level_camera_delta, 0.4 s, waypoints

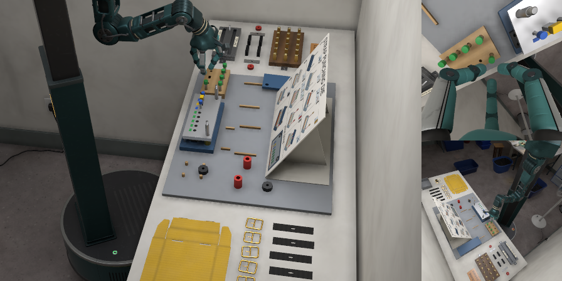R -38 1230 1701, 0 100 0, -94 0 -35, 23, tips 0 -19 152, 17 10 152, -17 10 152. Base. Camera 1358, -1 68 73, 100 2 0

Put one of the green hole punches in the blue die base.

R501556499499500499501t500500500i500500500m500500500 B500500500
